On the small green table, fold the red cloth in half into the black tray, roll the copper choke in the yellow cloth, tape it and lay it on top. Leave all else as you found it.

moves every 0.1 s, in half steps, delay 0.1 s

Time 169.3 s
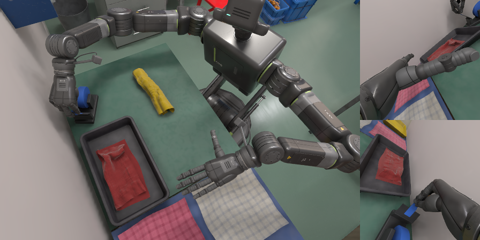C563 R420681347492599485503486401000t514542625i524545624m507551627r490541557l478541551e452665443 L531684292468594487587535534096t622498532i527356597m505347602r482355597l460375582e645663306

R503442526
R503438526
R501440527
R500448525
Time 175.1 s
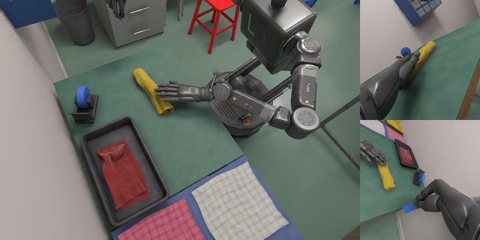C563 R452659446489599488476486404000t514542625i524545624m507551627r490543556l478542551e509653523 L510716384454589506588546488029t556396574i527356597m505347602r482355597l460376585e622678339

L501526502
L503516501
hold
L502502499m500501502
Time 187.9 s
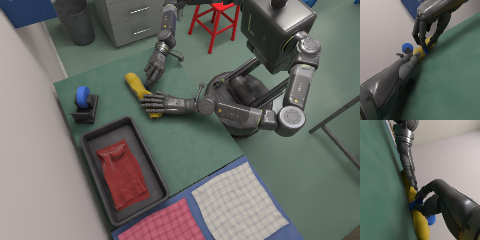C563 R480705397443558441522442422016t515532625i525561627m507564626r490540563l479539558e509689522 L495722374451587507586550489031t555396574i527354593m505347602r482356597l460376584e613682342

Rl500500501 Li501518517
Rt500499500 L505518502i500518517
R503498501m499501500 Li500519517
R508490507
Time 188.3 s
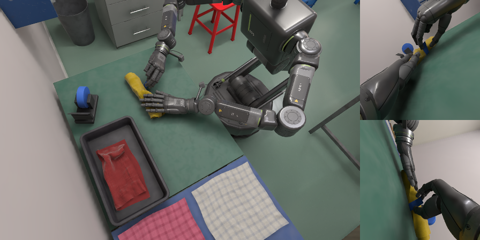C563 R480705397443558441522442422024t515527625i524566626m507566625r490540566l478539559e509689522 L495722374450587507586550489030t555396574i527355594m505347602r482356597l460376584e613682342

R518482515 L505518502i500519517
R523468530e498470530 Li500519517
R525458541m501499500e498460542 L507518501i500519517
R518456545e502460545
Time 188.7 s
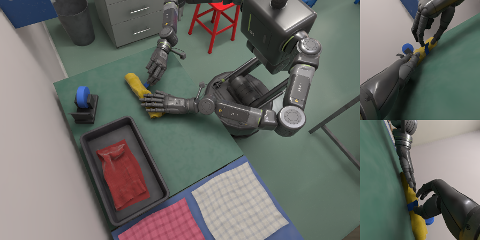C563 R482702399443558441522442422025t515527625i524566626m506567626r490540566l478539560e509687525 L495721375450586507586550489030t555396574i528356596m505347602r482356597l460376584e613682342

R512466539502500499500e502470538 L504518500i499519517
R506478524
R503492510 Li498518516
L504520500
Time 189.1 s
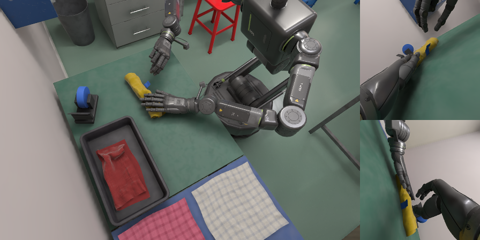C563 R485695407443558442522442421024t515527625i524566626m507566625r490540566l478539560e509681532 L495721375450586507585551488029t555396574i528357597m505347602r482356597l460376584e613682342

L504518500i498518515
Li498518515
L504516500
Li498516514
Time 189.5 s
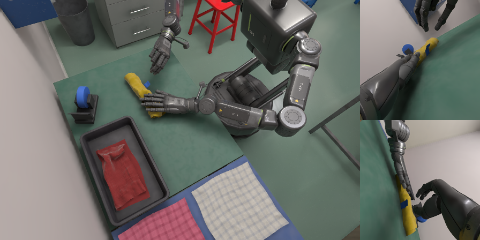C563 R485695407443558442522443421024t515527625i524566626m507566625r490540566l478539560e509681533 L495721375450586507585551488029t555396574i528358598m505347602r482356597l460376584e613682342

R500496509501502497500
R498492522501504490500 Li497515513
R492486541504508482500 L503508501498498492500
R487480560506514474500 L502488504498496492500
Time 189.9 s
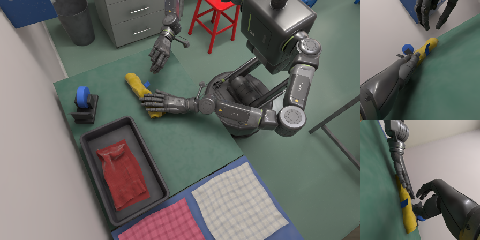C563 R485694409444560443520442421024t515527625i524566626m507566625r490540566l478539560e509679534 L495721375450586507586550488029t555396574i527358598m505347602r482356597l460376584e613681342

R485476572508516468500 L492478511498486492500
R484474579508518464500 L480480522499474494500i499511510
R485476581508518464500 L471490530499464498500i500505505
R483478582509518463500 L464498534500458500500i501503503e440540540
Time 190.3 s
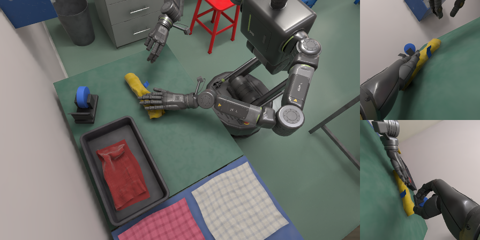C563 R482691422452573451500444417024t515527625i524566626m507566625r490540566l478539560e512669544 L493717376452588503588548496024t555396574i524368608m505347602r482356597l460376584e610682343

R483476582510518465500 L464500534499456503500i502500500e435534547
R483474582510518465500 L464500534499456503500i502496496e431528553
R484476579509518463500 L465502533499458503500i501491491e430526559
R485478577508516464500 L464502531499458503500i501491491e428520564
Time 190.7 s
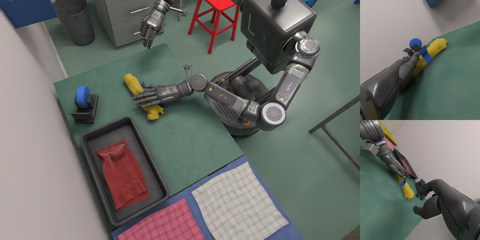C563 R478687439466586461477452415024t515527625i524566626m507566625r490540566l478539560e518660555 L486718382452587489585549521023t555396574i526368609m505347602r482356597l460376584e598689352

R488482566508514468500 L464504531499458503500i501492492e429516571
R492484552505512477500 L464502531500458504500i500495495e430512577
R497490531503508485500 L470502525499464503500i500497497
R499494514 L477502520501472502500t500500501
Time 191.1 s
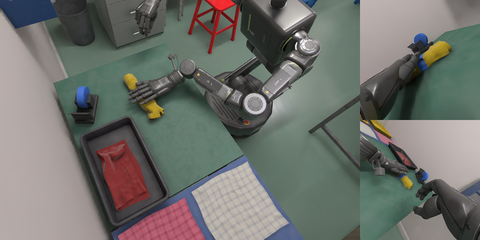C563 R476684453481593468459463416024t515527625i524566626m507566625r490540566l478539560e522659561 L478719387456586476574550544029t555396574i527358598m505347602r482356597l460376584e584692365

L488500511501482502500
L496498505
hold
hold
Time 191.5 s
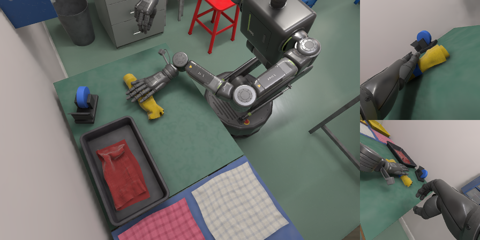C563 R475683455484594469457465417024t515527625i524566626m507566625r490540566l478539560e522659562 L475719390459586471567551554029t555396575i527356597m505347602r482356597l460376584e578693373

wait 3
R504498498
R504498498502500499500 L504498498
hold
R504498498
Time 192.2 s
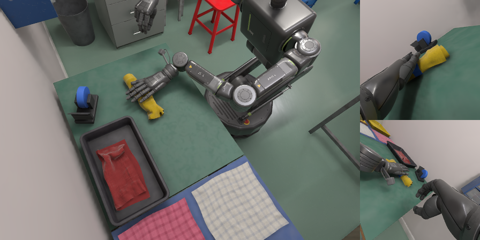C563 R476683455484594469457465417024t515527625i524566626m507566625r490540566l478539560e522659562 L475719390458586471567551554029t555396575i527356597m505347602r482356597l460376584e578693373

hold
hold
L501508497
L498518496500502504500
L497524495501502506500
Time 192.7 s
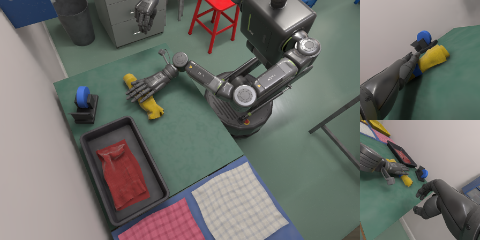C563 R476683455484594470456466417024t515527625i524566626m507566625r490540566l478539560e522658561 L475719390458586471567551554029t555396575i527356597m505347602r482356597l460376584e578693373

L497522495501502506500
R502498499 L499522494
L500518496t500501502
hold
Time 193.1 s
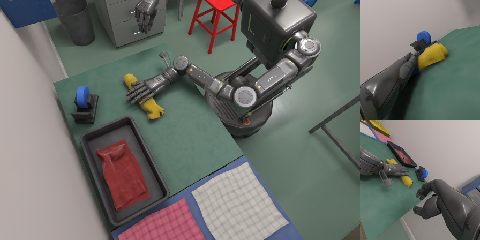C563 R476683455484594470457466417024t515527625i524566626m507566625r490540566l478539560e522658561 L474721389453584472565554553028t555395572i527356597m505347602r482356597l460375583e579696373

Lt500502503
Lt501503503l500501501
L507516501t500503504
L518516508t501503505l500502501
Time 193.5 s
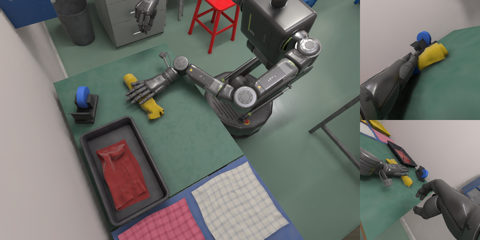C563 R476684455484594470456466417024t515527625i524566626m507566625r490540566l478539560e522658561 L473722389453584472565554553028t555394572i527356597m505347602r482356597l460375583e579696373

L530516518t501503506l500503502
L542516527t501504506
L547516531t501503505
L548516529t501503505
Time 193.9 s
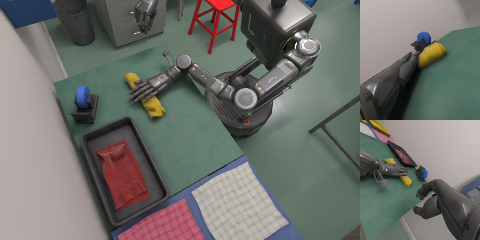C563 R476684455484594470456466417024t515527625i524566626m507566625r490540566l478539560e522658561 L478722393453584472565554553028t556395572i527356597m505347602r482356597l460378585e581698372

L548516529t501503505l499503504
L548514529
L547512531t499501502l498504505
L550514534t499499498l498505506
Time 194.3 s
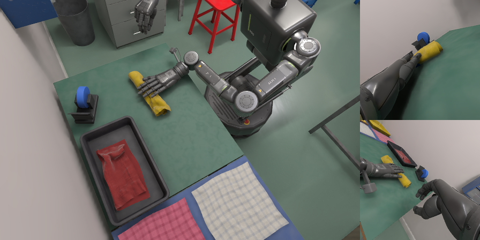C563 R476684455484594470456466417024t515527625i524566626m507566625r490540566l478539560e522658561 L485723398454584471565555553032t556398577i527356596m505347602r482355597l461373580e582700371

L541514525t499498496i500502502l498506507
L530516518t500498497r500502503l499508510
L506516499i500504504m499501501r500503504l499508509
L480516479i499504505m499501502r500504506l499507508
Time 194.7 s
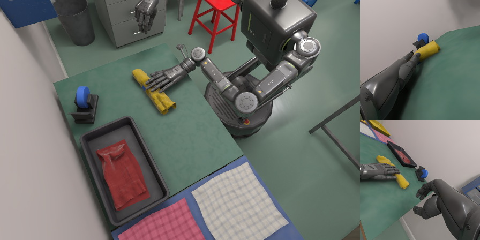C563 R476683455484594470456466417024t515527625i524566626m507566625r490540566l478539560e522658561 L493723405453583470565555552032t555397575i527354594m505346601r483352594l460376584e583703371

L459518463i499504505r500505506
L449520457t500500499i499504505m500501501r500505506
L447522456m500501500l501508508
L450522459m500500499r499504504l500508509
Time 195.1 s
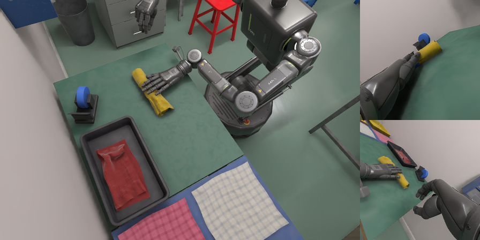C563 R476683455484594470456466417024t515527625i524566626m507566625r490540566l478539560e522658561 L487723400453582468564557552029t555396575i527357597m504346602r483355597l459374582e583702372

L456514460m500500499l500509510
L463500466t501502503i500499498l500510511
L474488473t499502505i500498498r500498498l500510511
L487476484t499502505i500498498r500497497
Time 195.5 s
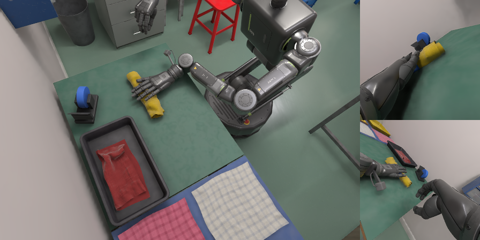C563 R476684455484594470456466417024t515527625i524566626m507566625r490540566l478539560e522659561 L478722393454583469565555552027t557395571i526359599m504347602r482359601l460378586e581700373

L497478490t498501504l499505504
L501482497t499500501r500499498l499502501
Lt500499499l500495494
Ll500494494
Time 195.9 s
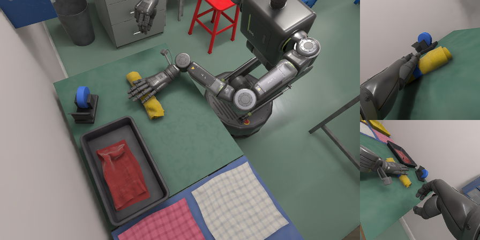C563 R476683454484594470456466417024t515527625i524566626m507566625r490540566l478539560e522659561 L476718390455585471566553553030t555397576i526357597m504347602r482356598l460385593e580698373

Ll500493494
Lt501500499
hold
Lt499500500l500500499
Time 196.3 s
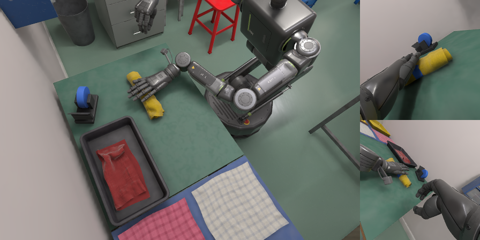C563 R476683455484594470456466417024t515527625i524566626m507566625r490540566l478539560e522658561 L476718391455585472566553554029t556396575i526357597m504347602r482356597l460377586e580698373

Ll500499499
Ll500500499
hold
L504496498
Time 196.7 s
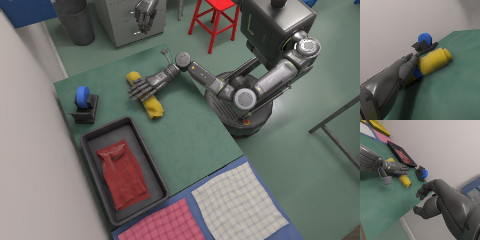C563 R476683455484594470456466417024t515527625i524566626m507566625r490540566l478539560e522658561 L476718391455585472566553554029t555396575i526357597m504347602r482356597l460377585e580698373

L503488496503500496500
L502474492506502490500
L500456487510504481500
L500442484513504474500e486448496
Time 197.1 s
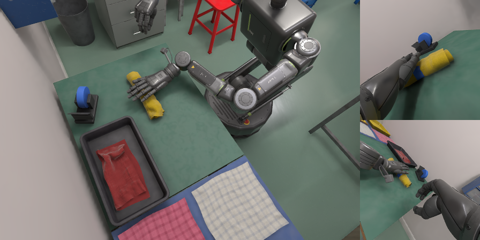C563 R476683455484594470456466417024t515527625i524566626m507566625r490540566l478539560e522658561 L476716390457586473567550554029t555396575i526357597m504347602r482356597l460377585e580696372

L502434483516506471500e482438501
L502432483516506471500e481438506
L501432481516506471500e480440513
L502440483515504474500e478444519
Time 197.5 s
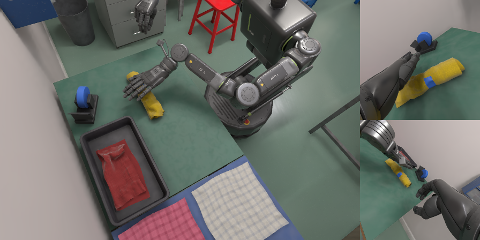C563 R476683455484594470456466417024t515527625i524566626m507566625r490540566l478539560e522658561 L476705387474595484577531556029t555396575i526357597m504347602r482356597l460377585e577685372

L501450486512504480500
L502464492508502486500
L503482496503502494500
L504492498
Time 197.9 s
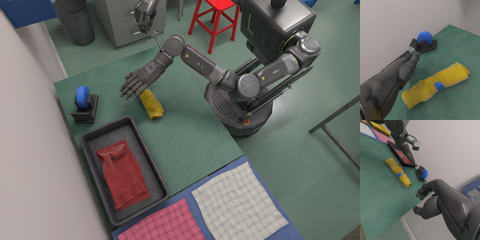C563 R476683455484594470456466417024t515527625i524566626m507566625r490540566l478539560e522659561 L477695385488599493582514556029t555396575i526357597m504347602r482356597l460377585e573676375

hold
hold
hold
Lt505502501i500502502m500500501
Lt520521513i499510511m501507508r501511510l501502503
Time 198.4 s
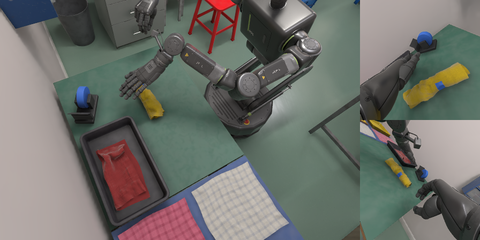C563 R476683455484594470456466417024t515527625i524566626m507566625r490540566l478539560e522659561 L477695385489599493582513555029t555396575i526357597m504347602r482356597l460377585e573675375

Lt520550531i498522519m501523517r503555523l503524517
Lt496577544i498530521m502532519r506593500l512566512
Lt452589536i499521513m501533514r507585458l517577481
Lt443568518i499512507m501525507r506545449l513553461
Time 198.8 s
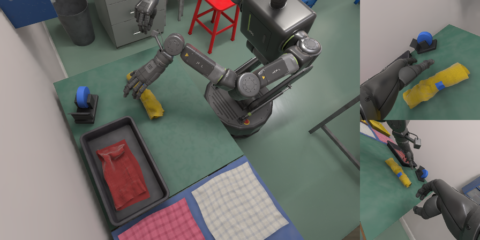C563 R476683455484594470456466417024t515527625i524566626m507566625r490540566l478539560e522659561 L477695385489599493582513555054t575443606i525379616m505369618r484415619l466408603e573675375

Lt458536503i499508504m500514503l509516465
Lt482516497l504501484
Lt493502499i500506502r500500497l501500494
L502502499t497493500i500511502m500506500r500500498
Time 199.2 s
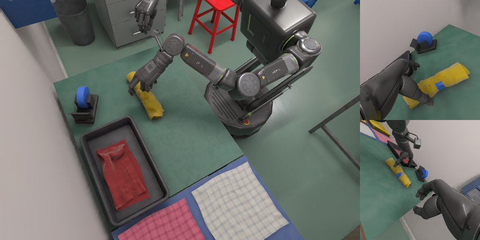C563 R476683455484594470456466417024t515527625i524566626m507566625r490540566l478539560e522659561 L477695385489599493582513555096t518509624i524393624m506393625r490460568l478461562e573675375

L503510501t499487501i500513501m500512500
L503516501t500488501i500513500m500512500
L503516501i500503500m500512500
L502512499i500504500m500505500
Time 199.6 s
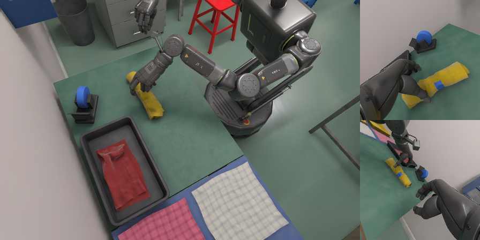C563 R476683455484594470456466417024t515527625i524566626m507566625r490540566l478539560e522659561 L477697385489599493582513555078t515499626i523408626m506404625r490460566l479461560e574677375

Lt500499498m500504500
Lt500501500i500505500m500503500r500500499l500500499
Lt500501500i500501500m500502500r500500499l501500500
Lt500498500i500501500m500501500
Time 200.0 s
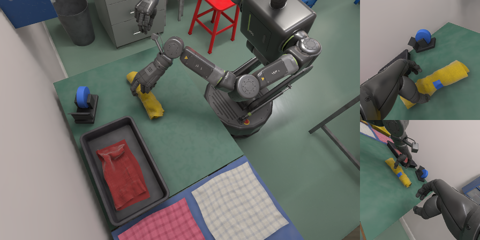C563 R476683455484594470456466417024t515527625i524566626m507566625r490540566l478539560e522659561 L477698385489599493582513555069t515496625i523413626m506412625r490460566l479461559e574678375

L504500500t500500499i500499500r500500501
L504512500500498500500t500499500i500501500m500501500r500500501
L504526500t500491500i500505500m500505499r500499498l500500498
L502534499500498500500t500499500i500499500m500499500r500500499l499500500
L502536499
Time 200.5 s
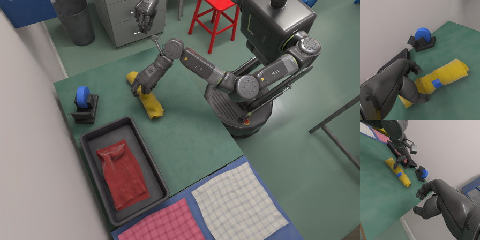C563 R476683455484594470456466417024t515527625i524566626m507566625r490540566l478539560e522659561 L477701385489599493582513556064t515493625i523414626m506414625r490460566l479461559e574679375

L502534499r500500501l500500501
L504528500
L504516500
hold
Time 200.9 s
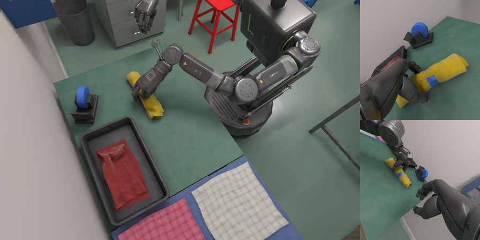C563 R476683455484594470456466417024t515527625i524566626m507566625r490540566l478539560e522659561 L477708385489599493582513556067t515494625i523412626m506412625r490460566l479461560e575683374

hold
Lt500497500i500502500m500503500
L504498500t500495500i500504500m500505500
L505498502m500505500
L505498502t500496500i500504500m500505500
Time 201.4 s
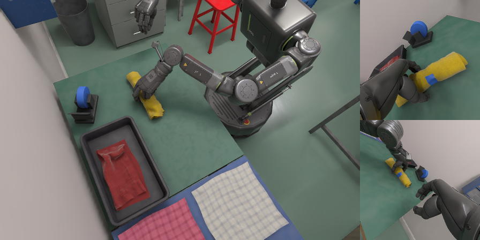C563 R476683455484594470456466417024t515527625i524566626m507566625r490540566l478539560e522659561 L477709385489599493582513556061t515491625i523415626m506415626r490460566l479461560e575684374

L505498502t500496500i500504500m500505500
L507498501t500496500i500504500m500505500
Lt499496500i500505500m500505500
Lt499496500i500505500m500505500
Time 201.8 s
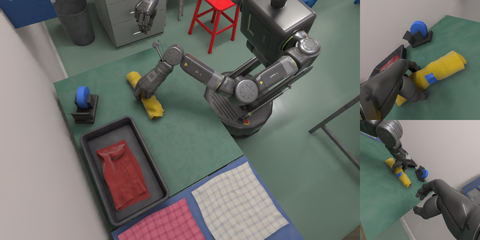C563 R476683455484594470456466417024t515527625i524566626m507566625r490540566l478539560e522659561 L478709386489599493582513556051t515487625i523419626m506421626r490460566l479461560e575684374

Lt500496500i500505500m500505500
Lt500496500i500505500m500505500
Lt500496500i500506500m500506500
L503496501t500496500i500506500
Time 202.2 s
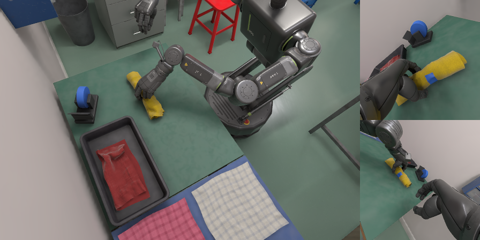C563 R476683455484594470456466417024t515527625i524566626m507566625r490540566l478539560e522659561 L478709386489599493582513556041t515482625i523426626m506426626r490460566l479461560e575684374

Lt500495500i500506500m500507499
Lt500495500i500507500m500507499
Lt500495500i500507500
Lt500494499i500508499m500506499
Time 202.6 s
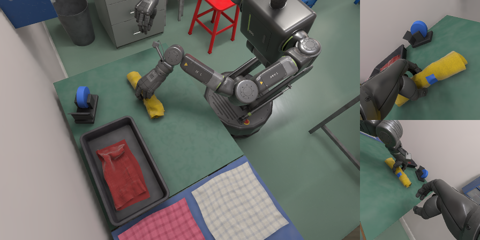C563 R476683455484594470456466417024t515527625i524566626m507566625r490540566l478539560e522659561 L478709386489599493582513556033t515478625i524431626m506430626r490460566l479461560e575684374

Lt500498499i500504499m500507499
Lt500496499i500506499m500503499
Lt501483497i499511497m500508497r500500499l500500499
Lt502472492i498517495m500513494r500500497l501500497
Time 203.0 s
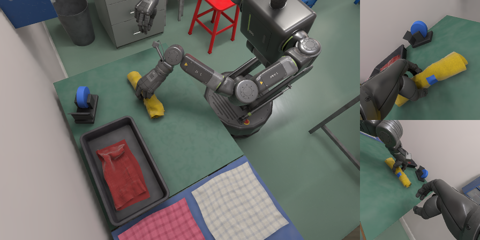C563 R476683455484594470456466417024t515527625i524566626m507566625r490540566l478539560e522659561 L478709386489599493582513556033t515479625i524432626m506431626r490460566l479461560e575684374

Lt503465488i497520493m499517492
Lm499517493r500500497l501499497
Lr500500497l501500497
Ll500500498
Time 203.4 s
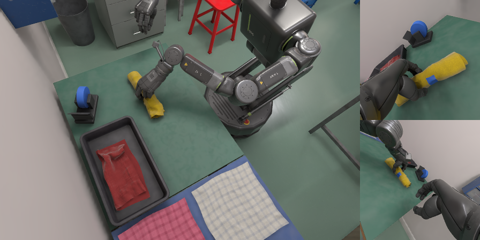C563 R476683455484594470456466417024t515527625i524566626m507566625r490540566l478539560e522659561 L478709386489599493582513556031t515478625i524432626m506432626r490460562l479460556e575684374

Lt503465488i497520494r500500497l500500498
Ll500500498
Li497521494r500499497l500499498
Ll500499498
Li497521493m499518493
Lr499499499l500499499
L503482501t504464488
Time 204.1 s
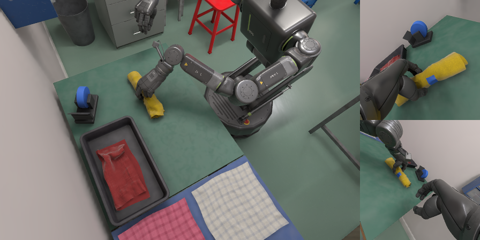C563 R476683455484594470456466417024t515527625i524566626m507566625r490540566l478539560e522659561 L478709386489599493582513556031t515478625i524432627m506431626r491459557l479460552e575684374

L503460501r499499499l500499499
L502432499i497521493r500499499e491458505
L504410498t504463487i497522493m499518492e490444507
L506410499r500499499
